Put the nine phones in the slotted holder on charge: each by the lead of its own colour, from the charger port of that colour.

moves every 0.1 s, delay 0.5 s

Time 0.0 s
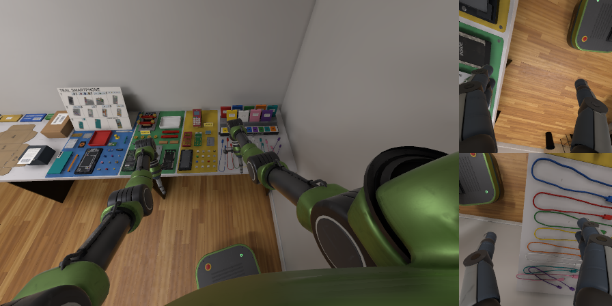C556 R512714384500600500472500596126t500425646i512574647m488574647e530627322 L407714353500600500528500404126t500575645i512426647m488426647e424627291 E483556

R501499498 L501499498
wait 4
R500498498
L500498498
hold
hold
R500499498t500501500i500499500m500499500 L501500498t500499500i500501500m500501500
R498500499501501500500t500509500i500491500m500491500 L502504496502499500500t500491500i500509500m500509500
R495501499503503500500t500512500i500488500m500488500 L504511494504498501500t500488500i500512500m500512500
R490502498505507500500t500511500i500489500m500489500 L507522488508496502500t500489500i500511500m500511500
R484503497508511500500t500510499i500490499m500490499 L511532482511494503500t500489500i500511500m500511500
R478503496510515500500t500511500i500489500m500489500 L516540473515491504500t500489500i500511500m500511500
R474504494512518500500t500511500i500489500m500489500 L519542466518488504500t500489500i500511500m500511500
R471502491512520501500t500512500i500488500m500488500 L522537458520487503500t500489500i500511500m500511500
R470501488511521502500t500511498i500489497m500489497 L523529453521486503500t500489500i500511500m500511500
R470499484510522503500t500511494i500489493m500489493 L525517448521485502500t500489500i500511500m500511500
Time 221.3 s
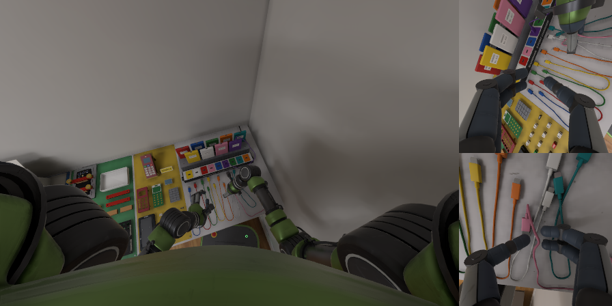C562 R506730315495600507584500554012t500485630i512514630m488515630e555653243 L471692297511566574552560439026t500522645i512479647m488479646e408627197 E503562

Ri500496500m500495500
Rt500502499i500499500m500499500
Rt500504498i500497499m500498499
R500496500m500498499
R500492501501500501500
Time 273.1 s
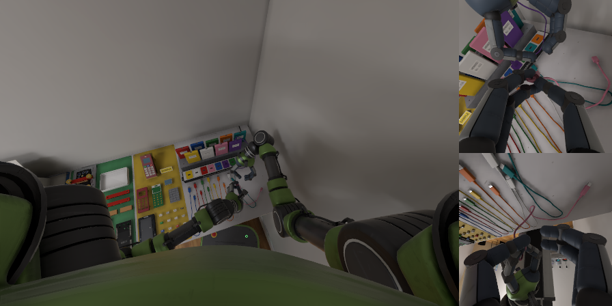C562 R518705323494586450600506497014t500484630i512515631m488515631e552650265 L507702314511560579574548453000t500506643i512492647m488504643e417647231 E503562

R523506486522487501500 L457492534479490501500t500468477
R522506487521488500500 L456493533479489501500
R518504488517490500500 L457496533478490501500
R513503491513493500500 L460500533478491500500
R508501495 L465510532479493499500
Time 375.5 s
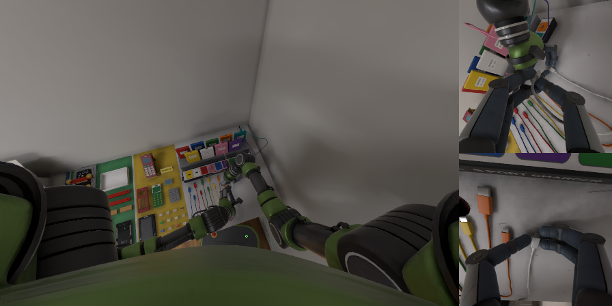C562 R503735330500600501589500545008t500487630i512512631m488512631e548651261 L499703308507554584558566452000t500507644i512493647m488505641e409644232 E503562

Rt500503498i500500499m500495497
L500499500
R500498499 L496499502498499500500
R500496498 L490498505496497500500
R500491498 L480496511491493500500
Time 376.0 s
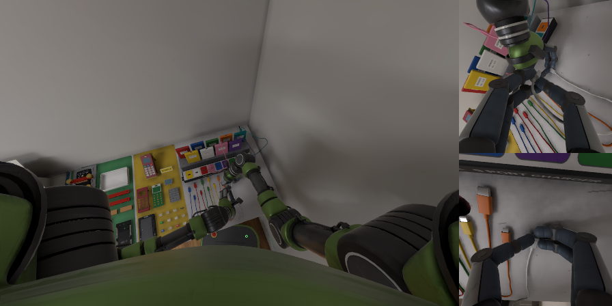C562 R503735330500600501589500545001t500490629i512506631m488510632e548651261 L499703308507554584558566452000t500507644i512493647m488505641e409644232 E503562

R501486496 L471495516487490499500i500538471
R501480493 L464493521484488499500
R500477489 L459492523482487499500t500468476i500531481
R494477484 L457492525482486499500
R488481480 L456492526481485499500
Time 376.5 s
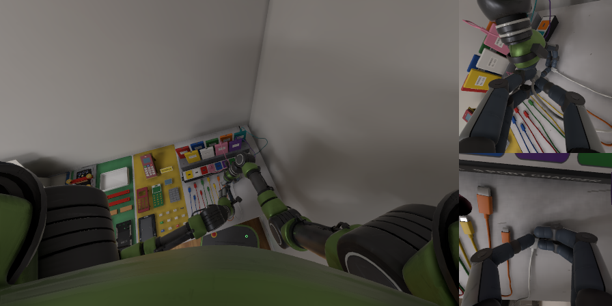C562 R503734330500600501589500545001t500490629i512507630m488510632e548651261 L496703309505557582560564452000t500507644i512493647m488505641e410644229 E503562

R485488480 L455492526481485499500
R485493484 L455492527481485499500
R490497489 L454493527481485499500
L454494527481485499500
L456497528480486499500
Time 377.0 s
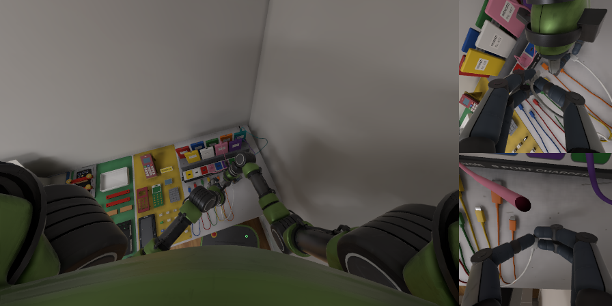C562 R501726326500600501589500545001t500490629i512507630m488510632e550652256 L481701318493575566569552449000t500506643i512492647m488505641e424645220 E503562

L458502528480487498500
L464512528480490498500
L469522526482493497500
L478529521485497497500
L486530515490499498500
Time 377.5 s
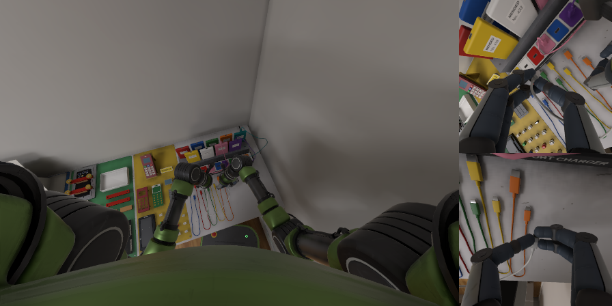C562 R497725322500600501589500546001t500490629i512507630m488510632e550652253 L463699329484589543579537452000t500506643i512492647m488505641e440650229 E503562

L493526509494500499500t500470478i500533480
L497519504
L499511501
hold
hold
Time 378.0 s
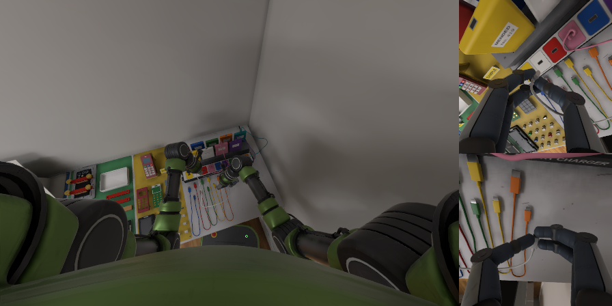C562 R497725321500600501589500545001t500490629i512507630m488510632e551652252 L452707338484597520585523452000t500506643i512492647m488505641e445653248 E503562

hold
hold
hold
hold
hold
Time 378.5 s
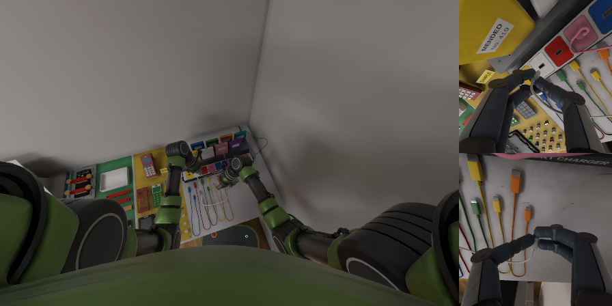C562 R497725321500600501589500545001t500490629i512507630m488510632e550652253 L451712339484597517585522452000t500506643i512492647m488505641e445653251 E503562

L503504500500499499500
L505509501500499498500
L505513502
L503514501
L502512500500500499500
L501510499
L500508499
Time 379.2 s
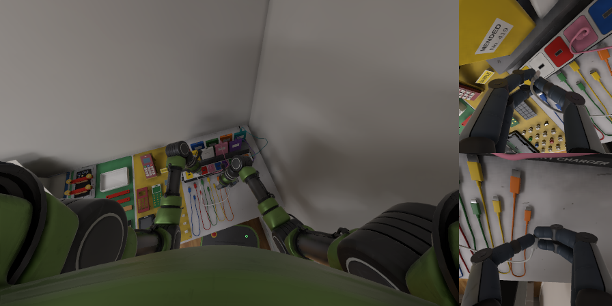C562 R497725321500600501589500545001t500490629i512507630m488510632e551652253 L452713339485597517585521452000t500506643i512492647m488505641e445653252 E503562

L500507499
L500506500
L500507500
L500510499
L500513499
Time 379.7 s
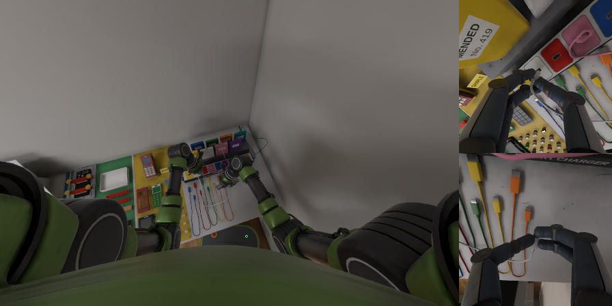C562 R497725321500600501589500545001t500490629i512507630m488510632e551652253 L452718339486598517585520452000t500506643i512492647m488505641e445653252 E503562

L500515499
L500516499t500471480i500534479
L499514499
Lt500471479i500533480
R499500501
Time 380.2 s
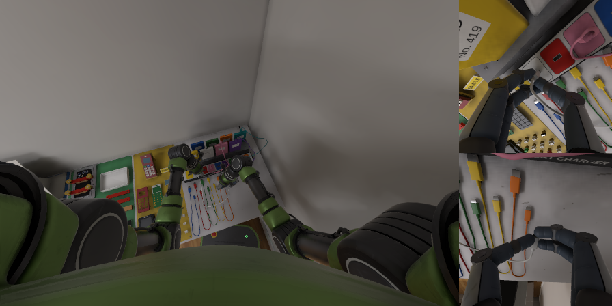C562 R497725321500600501589500545001t500490629i512507630m488510632e550652253 L452721340487598517586520452000t500505642i512492647m488505641e445653253 E503562

Ri500499499m500494497 L498512500
hold
hold
hold
L498507500
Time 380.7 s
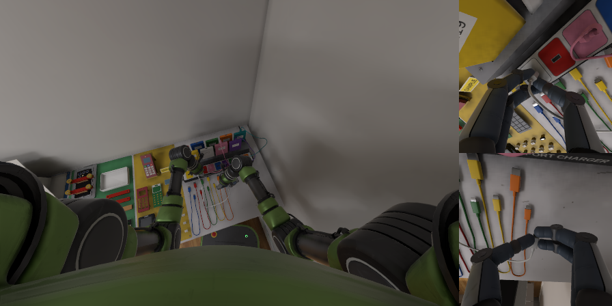C562 R497725322500600501589500545001t500490629i512507630m488510632e550652254 L452723341487597518585520452000t500503641i512490647m488505641e444653255 E503562

L498503500t500473482m500514491
L499500500
L499498500
L499498500
L500497500
hold
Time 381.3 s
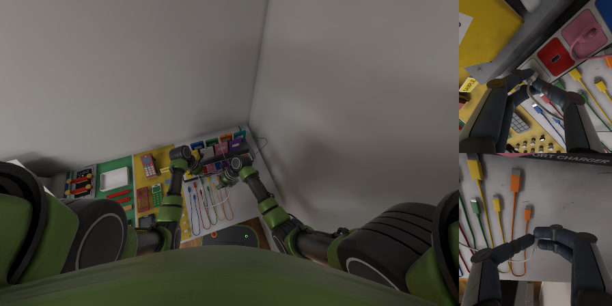C562 R497725322500600501589500545001t500490629i512506629m488510632e550652254 L453723341487597518585520452000t500503640i512490648m488505640e444653254 E503562

hold
hold
L499499500t500478486i500527486m500511493
L498499500t500492496i500510496m500504498
Lt500501500i500499500m500499500
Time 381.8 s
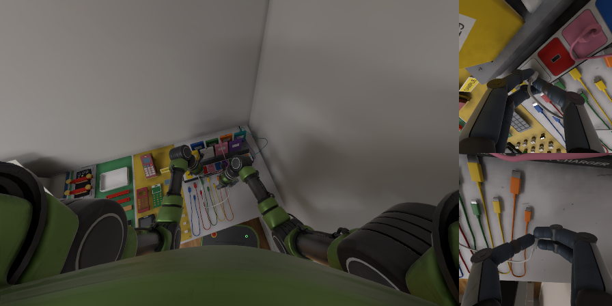C562 R497725321500600501589500545001t500490629i512506629m488510632e550652253 L453722339487598517585520452000t500503641i512490648m488505640e445653253 E503562

L498499500t500502500i500498500m500498500
L498497500t500503500i500497500m500497500
L499495500t500499500i500500499m500500499
L499492500t500504500i500495499m500494501
L500487500t500511502i500491499m500482504
L501475498501500500500t500512502i500492499m500479505
L502464495503500501500t500508503i500498500m500484506
L505454488506501501500t500507502i500498500m500488503
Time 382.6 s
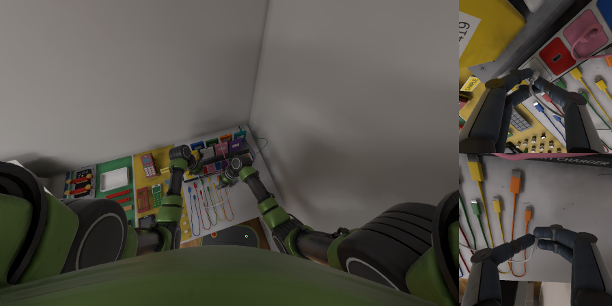C562 R497725322500600501589500545001t500490629i512506629m488510632e550652253 L452722340487598517585520452000t500507642i512487648m488504640e445653253 E503562

L509449481509503502500m500493502
L517453469514508502500
L524461460518512502500
L531470451521516502500
L535476446523518502500
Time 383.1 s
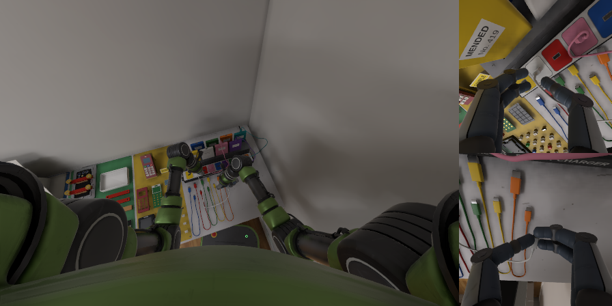C562 R497725321500600501589500545001t500490629i512506629m488510632e550652253 L453712339486597519585522453019t500518645i512481647m488484646e445653250 E503562

L537479443523519502500
L536480443524520501500
L535481445523520501500
L533481447523519501500
R499499499499501500500 L531483452521518501500
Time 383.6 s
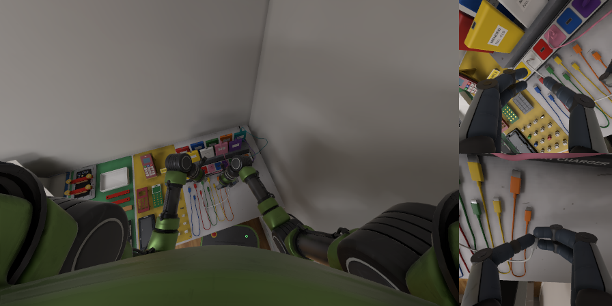C562 R497725321500600501589500545001t500490629i512506629m488510632e550652253 L462697325488590543577535447025t500521645i512479647m488480647e441650226 E503562

R499497499497501500500 L527486458519516500500
R498495498496501501500 L525488463517514500500
R496490497492502501500 L523493473514512500500
R494484494487504501500 L522498483512511500500
R492479492482506502500 L517503494508508500500
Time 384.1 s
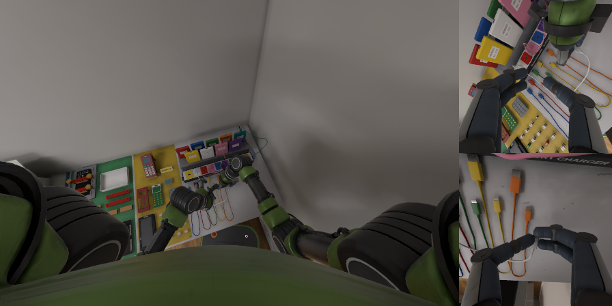C562 R497725322500600501589500545001t500490629i512506629m488510632e550652254 L475690305500572569562554443025t500521645i512479647m488479647e413636208 E503562

R492476490479506502500 L512506501
R491474489478507502500 L507505504
R490473488478507502500
R490472488478507502500
R489473489477507502500
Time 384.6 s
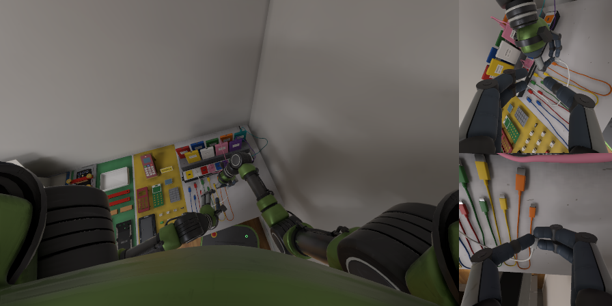C562 R496721320498599489591506541001t500490629i512506629m488510632e549652257 L484687296512558580553565445025t500521645i512479647m488479647e391631225 E503562

R489473490477507502500
R490474489477507502500
R490474489478506502500
R491476489479506502500
R493480491483505502500
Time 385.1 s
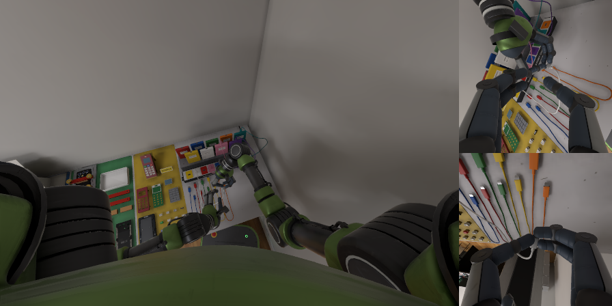C562 R491710315493592461594519529001t500490629i512506629m488510632e546650264 L485688297513557581552566445025t500521645i512479647m488479647e392632225 E503562

R495485492487504501500
R497490495492503501500
hold
hold
hold
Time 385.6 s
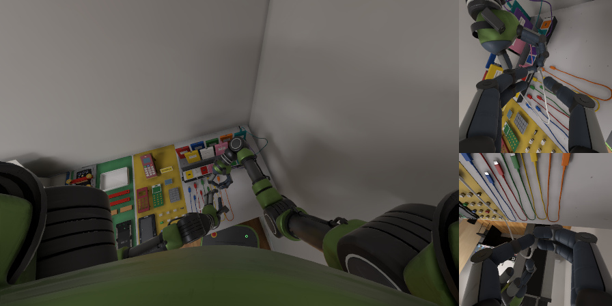C562 R487701311487577437595528514001t500490629i512506629m488510632e544648270 L485689297513557581552566445025t500521645i512479647m488479647e392632225 E503562

hold
hold
L500502501500499498500
L500506505500497496500
L499510510500495494500
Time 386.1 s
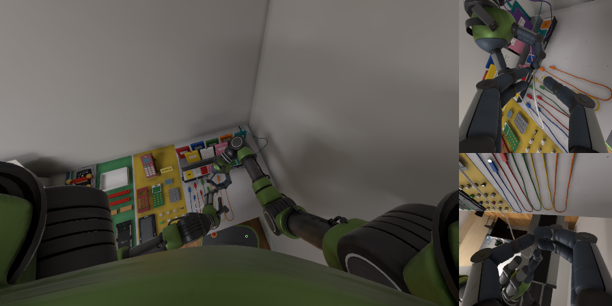C562 R486698310484572432595530509001t500490629i512506629m488510632e544648271 L485689297513557581552566445025t500521645i512479647m488479647e392632225 E503562

L499513514499494493500
L499513515499495494500
L499512514
L500509510
L500507507
hold
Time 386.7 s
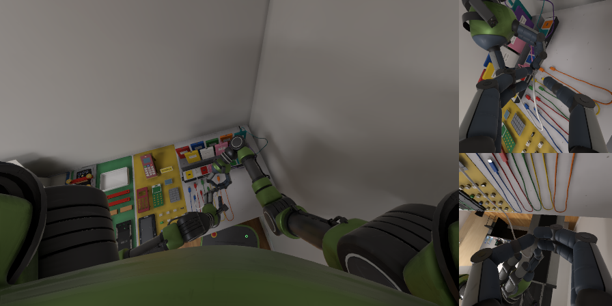C562 R486698310484572432595530509001t500490629i512506629m488510632e544648271 L485691300513557581557563447025t500521645i512479647m488479647e395633220 E503562

hold
hold
Lt500497500i500504500m500504500
Lt500496500i500505500m500505500
Li500505500
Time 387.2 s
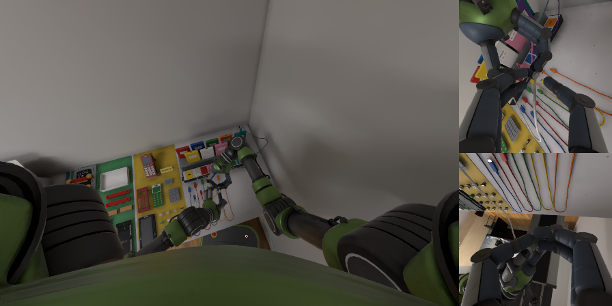C562 R486698310484572432595530509001t500490629i512506629m488510632e544648271 L485695304513557581561560448025t500521645i512480647m488479647e401634215 E503562

Lt500496501i500506500m500505500
Lt500496501i500506500m500505500
Lt500496500i500506500m500505500
Lt500494500i500506500m500505500
Lt500494500i500506500m500505500
Lt500495500i500506500m500505500
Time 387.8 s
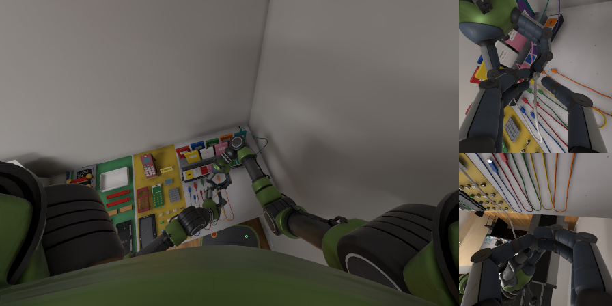C562 R486698310484572432595530509001t500490629i512506629m488510632e544648271 L485695304513557581561560448017t500518645i512483647m488484647e402634215 E503562

Lt500494500i500506500m500505500
Rt500502499m500496497 Lt500498499i500502499m500501500
Rt500501500m500498499 Lt500485492i500512494m500510495
Rt500499500i500501500m500501500 Lt500473482i500523486m500520488
Rt500498500i500502500m500503500 Lt500466474i500531481m500527483
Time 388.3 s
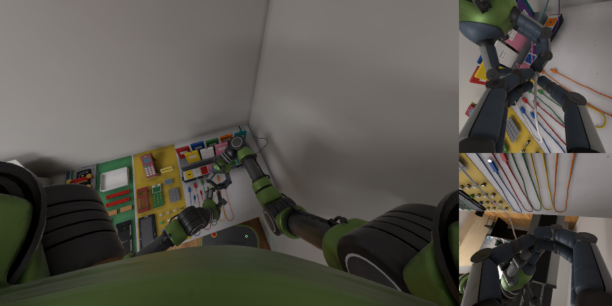C562 R486698310484572432595530509001t500490629i512506629m488510632e544648271 L485695304513557581561560448002t500510646i512491647m488491647e402634215 E503562

Rt500496500i500504500m500504500 L501499499t500469477i500531480m500522486
Rt500495500i500505500m500505500 Li500532480
Rt500492500i500508501m500506500 Lt500471479m500518488
Rt500494500i500507501
Rt500497500i500506501m500503499 Lt500471480
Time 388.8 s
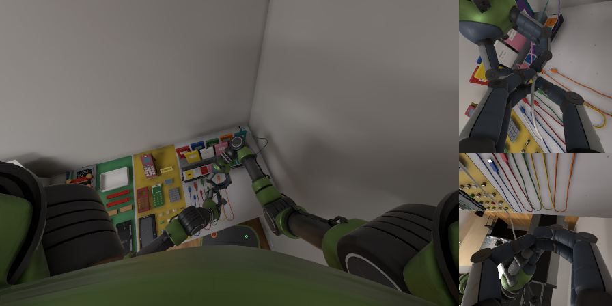C562 R486698310484572432595530509002t500489630i512507629m488510631e544648271 L485695304513557581561560448000t500504643i512492647m488501643e402635215 E503562

hold
R500499500
R501498503
R501497507
hold
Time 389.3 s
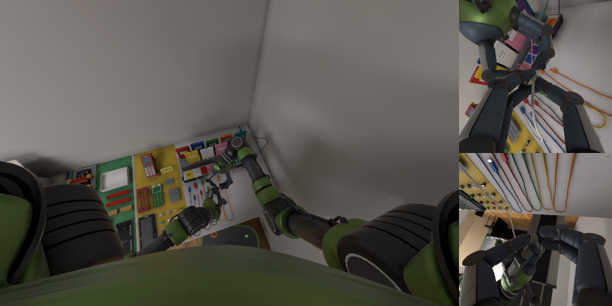C562 R486698310484572432595530509018t500481630i512515630m488517631e544648271 L485695304513557581561560448000t500504642i512492647m488502642e402635215 E503562

R501498504
hold
R501499500 Lt500472480i500533479
hold
hold
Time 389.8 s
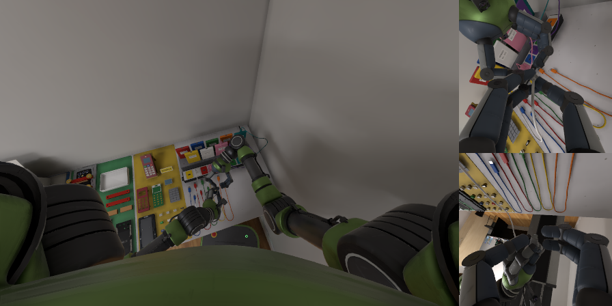C562 R486698312484572432595530509019t500481630i512517630m488517630e544648272 L485695304513557581561560448000t500504643i512492647m488502642e402635215 E503562

R501499503t500501499m500499500
R503498506t500503498i500498499m500498499 L500499500500499500500
R508496504500502500500t500501500i500499500m500499500 L493497503499498500500
R515496499500503500500t500502499i500498499m500498499 L485493508497497499500
R522496487500505500500t500502499 L474489513495496498500
R526497476500507500500t500501501i500499501m500498501 L466485517493495497500
R530498466500508500500t500501500i500499500m500499500 L463482522492494496500t500472481i500533478
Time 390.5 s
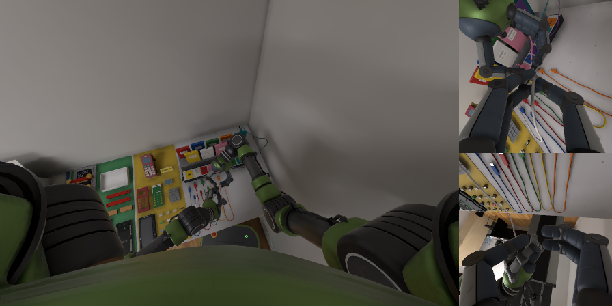C562 R486698313484572432595530509018t500482629i512517630m488517630e543647273 L485695304513557581561560448000t500504642i512492647m488502642e402635215 E503562

R534500459500509500500t500499501i500500501m500500501 L466479530490492495500
R538501457502508500500t500500501 L473476539487489494500
R540505462505506499500 L486475548484487493500
R540509471510503497500 L498475553482486492500
R539514483515499496500 L507475555481485492500
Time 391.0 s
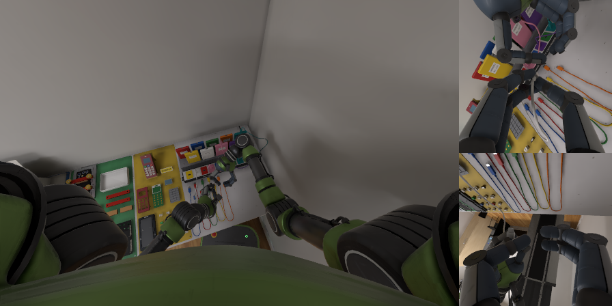C562 R493696310481572433595530504014t500484629i512515630m488515630e549650264 L477692309510561578564556448000t500504642i512492647m488502642e419634200 E503562

R538518491519495495500i500499500 L510477556480485492500
R539520496521493494500 L508479558479487492500
R539521498523492493500 L503484560478490492500
R540521499523492493500 L494490562477493492500t500473482i500534477
R539521499524491493500 L487497560477496493500
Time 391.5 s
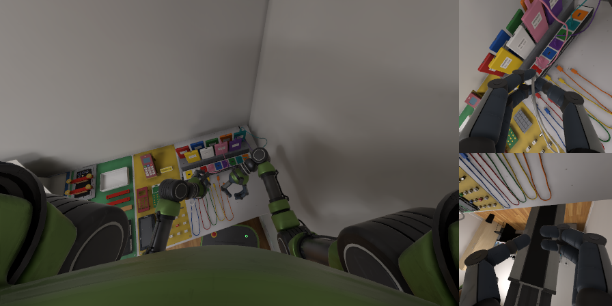C562 R506698296476577440596529498014t500484630i512515631m488515631e555653244 L469684325506574567576540449000t500504643i512492646m488502642e439646216 E503562

R539522499523491493500 L484504552479498493500
R538522499523492493500 L485510540482500494500
R537521498523492493500 L490512525487500496500
R535519498522493494500 L494511514492500497500
R529515498518494495500
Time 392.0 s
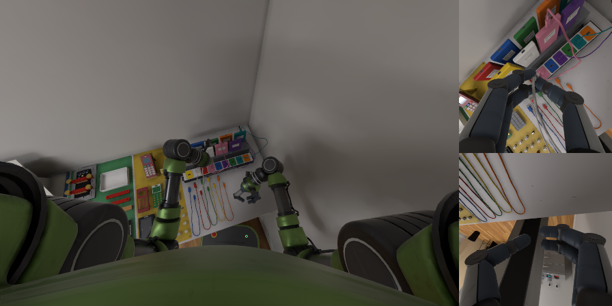C562 R522706295486592463597520513013t500484630i512514630m488515631e556652231 L471678347506590543587517453000t500504643i512492646m488502642e445653254 E503562

R521511498513495496500
R512506499
L500500500500500500500
R502501500
hold
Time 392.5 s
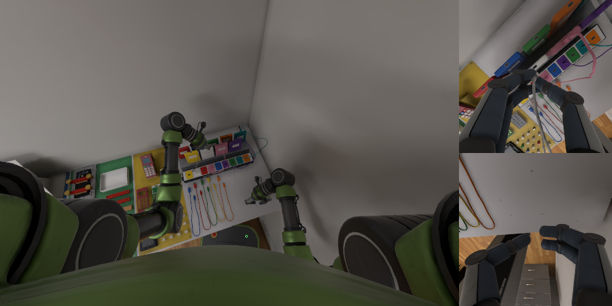C562 R536715295497600491596505527013t500484630i512514630m488515631e555649218 L467682360512596524588502452000t500504643i512492646m488502642e445650271 E503562

hold
L500499498
Lt500473483i500534476
hold
L499499499
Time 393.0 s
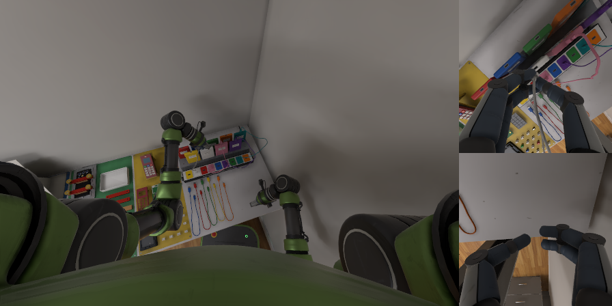C562 R541717296500600500595500530013t500484630i512514630m488515631e554649216 L467683360512597523588501452000t500504643i512493646m488502642e445650272 E503562

R499500500
hold
hold
hold
L503504502496500503500
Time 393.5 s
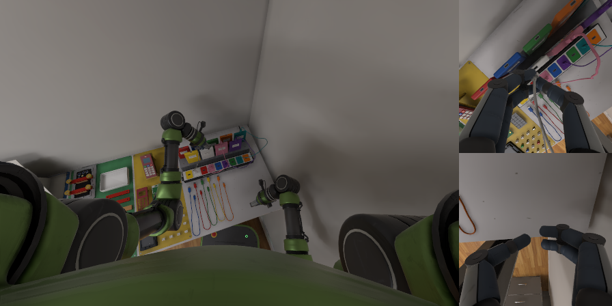C562 R541717296500600500595500530013t500484630i512514630m488515631e554649216 L467683360512596523588501452000t500505643i512493646m488503642e445650272 E503562

L506510506493500506500
L506514506493499506500
L504515504
L502513501
L500510499t500473483i500535475
